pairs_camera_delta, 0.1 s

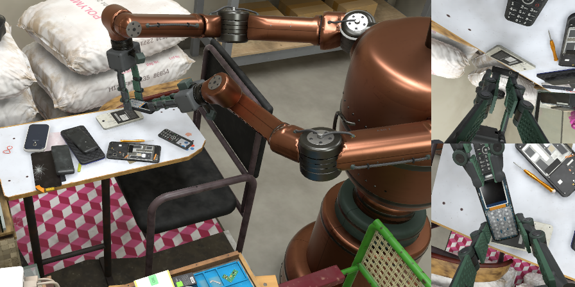R -260 -139 1724, 8 82 56, -50 52 -69, 46. L -182 -121 1679, -76 10 64, -51 52 -69, 14. Camera 1116, 11 -76 -65

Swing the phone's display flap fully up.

R: position x=+1 y=+0 z=-2 rotation rx=-0.2 ry=+0.1 rz=-0.4 grip=-9 | L: position x=-4 y=-2 z=+0 rotation rx=+0.0 ry=-0.1 rz=+0.1 grip=+1
